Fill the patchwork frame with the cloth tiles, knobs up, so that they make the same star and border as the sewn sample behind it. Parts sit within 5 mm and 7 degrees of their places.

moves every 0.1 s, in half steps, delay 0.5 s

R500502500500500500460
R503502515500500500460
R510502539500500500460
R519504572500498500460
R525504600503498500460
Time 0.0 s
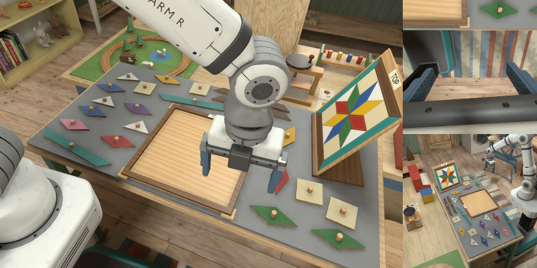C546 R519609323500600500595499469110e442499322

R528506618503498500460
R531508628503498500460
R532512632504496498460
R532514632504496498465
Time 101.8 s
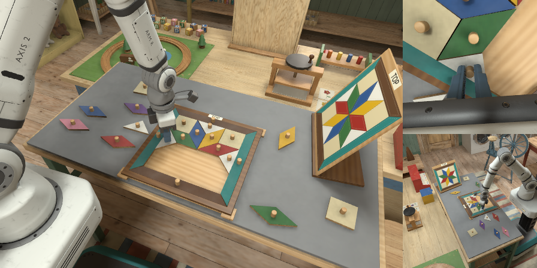C546 R477664401501600500529500404016e453520374

R434466498500470500500
R403478499500454500500
R388492499500442500500
R385500499499440502500
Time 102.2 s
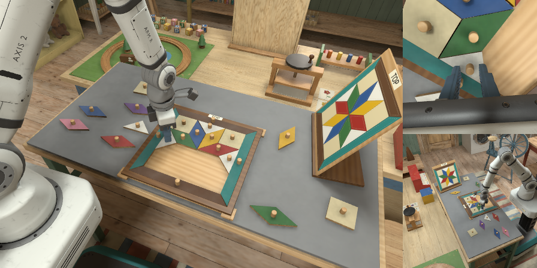C546 R476660401501600500529500404027e451518372

R392504500499444502500
R408506500502456501500
R426510499502468501500
R454516499502482501500
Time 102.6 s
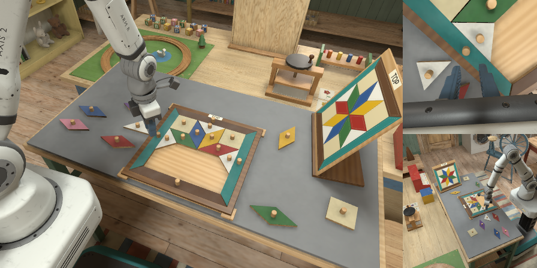C546 R456655400501600500560500420027e439512370

R479518501499490502500
R493514499499496502500
hold
hold
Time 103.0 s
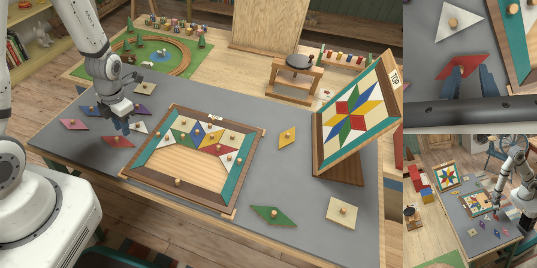C546 R440656400501600501579500438027e429510373

hold
hold
R500516503500500500497
R500528503
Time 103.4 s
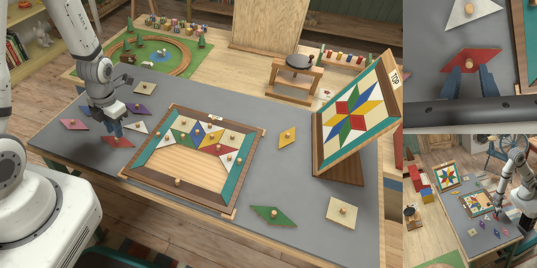C546 R437658400500600500582500442027e428511376

R499534502500500500497
R499528502
R500522500500500500497
R500516500
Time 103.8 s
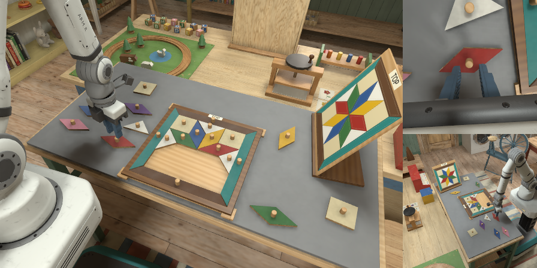C546 R437659400500600501582500442025e428512376

R500512500500500500497
hold
R500504500501500498497
hold
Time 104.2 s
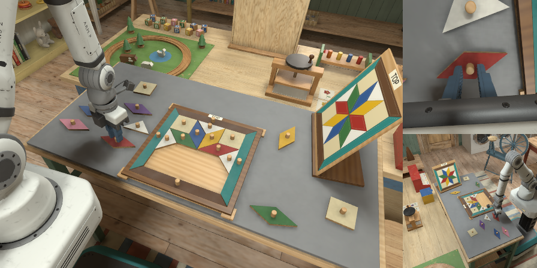C546 R437665401500600500582500442019e430516382

R500502500500500500497
hold
R500502500500500500497
R500494500500500500494
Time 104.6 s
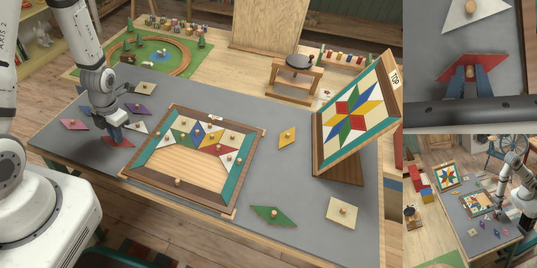C546 R437666401501600501582500442013e430517383

R500476500500500500494
R513456497500498500494
R533438491500494500500
R565444483500490500500
